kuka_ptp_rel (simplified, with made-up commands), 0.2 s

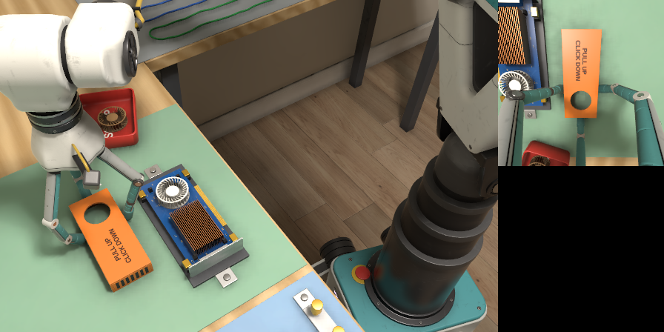R joints 85 32 -80 108 81 -97 87, 584 -61 14, 0 0 -100, 98 -21 0, 64, tips 0 -40 199, 33 20 199, -33 18 199. Torso joints 251. Camera 488 399 630, -18 -61 -77, -96 27 0

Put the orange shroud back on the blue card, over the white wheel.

PTP_REL {A1 0.23, A2 -0.03, A3 0.16, A4 0.01, A5 0.26, A6 -0.21, A7 0.04}
GRIP(47.1)
SET_thumb({thumb_x 0.0, thumb_y 8.3, thumb_z -2.6})
SET_index({index_x -10.2, index_y -5.9, index_z -3.9})
SET_middle({middle_x 9.9, middle_y -5.5, middle_z -4.0})
